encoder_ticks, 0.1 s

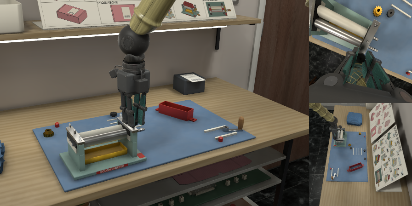R joints 164 29 -44 117 -15 -32 -149, 435 -676 150, 0 0 -100, -93 -36 0, 22. Torso joints 603. Base. Camera 653 220 562, -28 -89 -37, -96 29 3
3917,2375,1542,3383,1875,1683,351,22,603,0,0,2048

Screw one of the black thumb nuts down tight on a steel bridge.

3915,2377,1543,3381,1874,1684,351,12,603,0,0,2048
